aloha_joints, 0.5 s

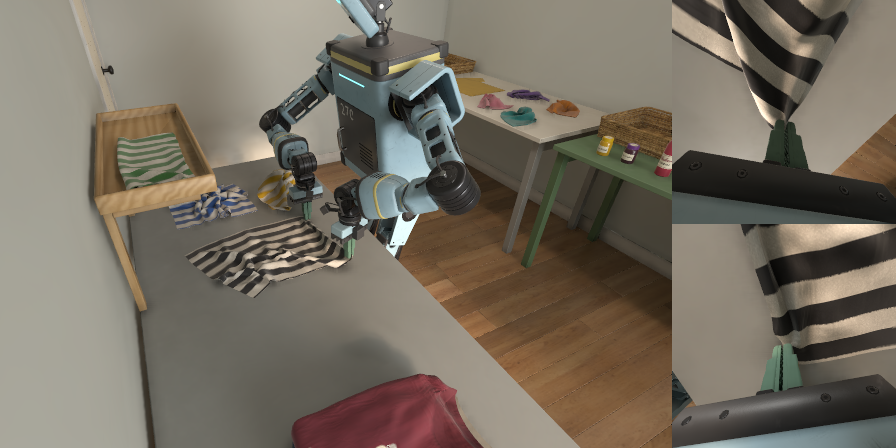R joints 61 17 -95 109 51 -87 3, 267 -15 814, -1 1 -100, 100 1 -1, 1. L joints 68 69 -99 131 56 -70 -1, 253 291 851, -1 -1 -100, -94 -34 1, 2. Torso joints 514. Base. Camera 715 1145 1611, -36 -75 -56, -90 44 0
[1.183, 1.198, -1.731, 2.292, 0.975, -1.227, -0.011, 0.02, 1.059, 0.305, -1.652, 1.894, 0.897, -1.513, 0.048, 0.01, 0.514, 0.000, 0.000, 0.000]

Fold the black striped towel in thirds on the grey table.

[1.331, 1.176, -1.688, 2.260, 1.158, -1.305, -0.175, 0.00, 1.159, 0.325, -1.556, 1.929, 1.031, -1.594, 0.007, 0.01, 0.515, 0.000, 0.000, 0.000]
